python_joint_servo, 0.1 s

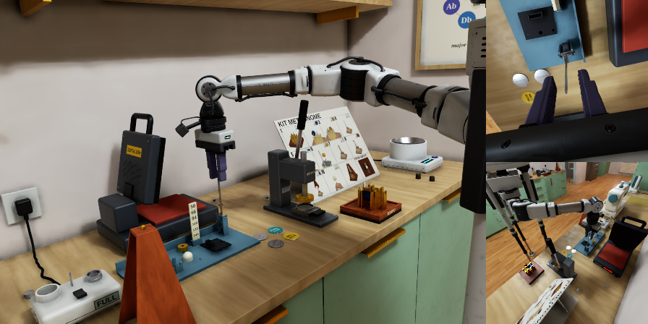R joints -6 104 -95 72 -76 89 -39, 698 415 176, 1 0 -100, 89 45 0, 28. Torso joints 634. Camera -248 562 446, 95 -22 -24, -24 -97 -7
arm.servo_j([-0.106, 1.808, -1.664, 1.258, -1.323, 1.560, -0.687])
arm.gripper.move(0.028)
torso.move(0.634)

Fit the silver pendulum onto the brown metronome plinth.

arm.servo_j([-0.103, 1.765, -1.694, 1.279, -1.355, 1.513, -0.676])
